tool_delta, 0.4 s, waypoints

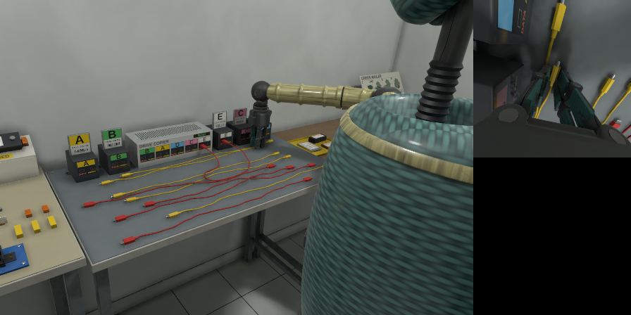R 126 576 1434, 1 100 0, 59 0 -81, 19. Base. Camera 598, 2 41 91, 100 -6 0

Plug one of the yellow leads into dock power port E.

R500501501500500500481 B500500500
